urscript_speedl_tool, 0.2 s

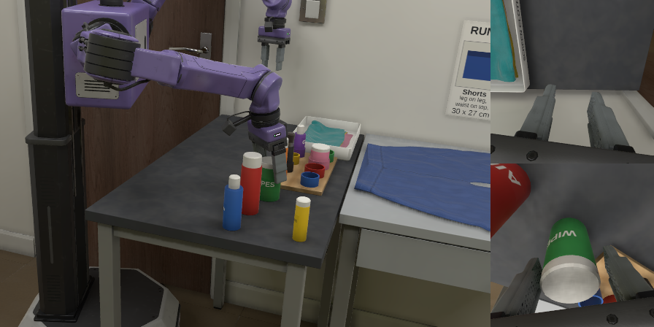R 90 450 1193, 18 98 10, -47 0 88, 73. L 107 305 1787, 0 100 0, -89 0 45, 40. Base. Camera 517, 2 34 94, 100 -7 0

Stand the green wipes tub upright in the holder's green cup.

speedl(in_tool([-0.001, -0.005, 0.001, 0.00, 0.00, 0.00]), a=5) # right
rq_move(56) # right
speedl(in_tool([0.000, 0.000, 0.000, 0.00, 0.00, 0.00]), a=5) # left
rq_move(146) # left
set_base([0.000, 0.000, 0.00])
